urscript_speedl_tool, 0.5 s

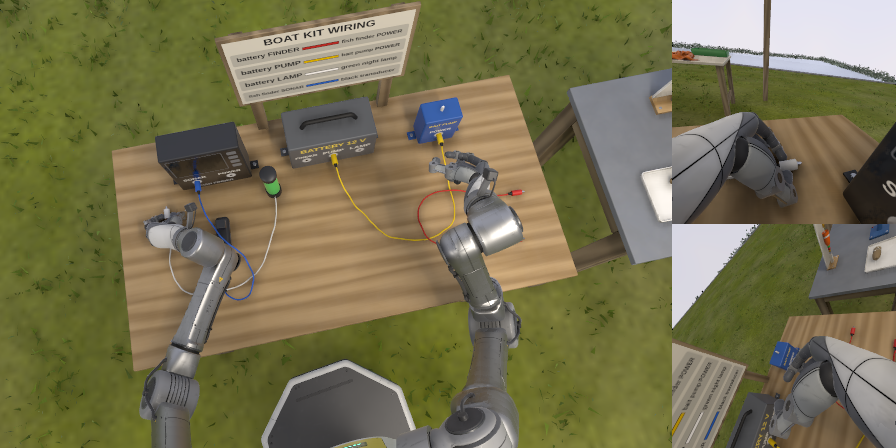R 219 952 403, -69 40 60, 72 50 48, 16, tips 16 28 122, 17 74 124, 7 47 80, -11 43 72. L -447 1253 362, -14 77 63, 98 0 21, 6, tips 17 -35 122, 19 -66 124, 7 -47 80, -11 -44 72. Base. Camera 1257, 0 97 26, 100 0 0

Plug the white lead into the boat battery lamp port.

speedl(in_tool([0.000, 0.000, 0.000, 0.00, 0.00, 0.00]), a=5) # right
rq_move(215) # right
set_thumb([0.000, 0.000, 0.000]) # right
set_index([0.000, 0.000, 0.000]) # right
set_middle([0.000, 0.000, 0.000]) # right
set_ring([0.000, 0.000, 0.000]) # right
speedl(in_tool([0.000, 0.000, 0.001, 0.00, 0.00, 0.00]), a=5) # left
rq_move(255) # left
set_thumb([0.003, -0.042, -0.017]) # left
set_index([0.009, 0.040, -0.024]) # left
set_middle([0.002, 0.000, -0.007]) # left
set_ring([0.000, -0.001, -0.005]) # left
set_base([0.000, 0.000, 0.000])
